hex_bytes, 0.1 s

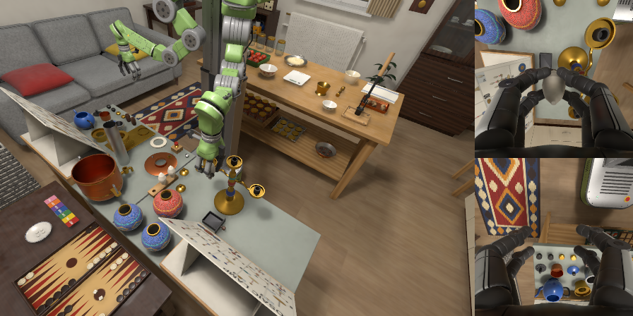R -591 701 1317, 0 100 0, 87 0 -50, 65, tips 18 -40 146, 18 40 146, -18 40 146, -18 -40 146. L -37 599 507, -1 100 0, 52 1 85, 7, tips 19 11 146, 18 -12 146, -18 -14 146, -18 13 145. Base. Camera 883, 7 72 69, 100 -10 0

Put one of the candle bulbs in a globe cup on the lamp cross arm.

8008008008008008007BD8008008008008008008008008008008008006A282A7C98157FA652FFF800800800800800800800800800800800800800800800
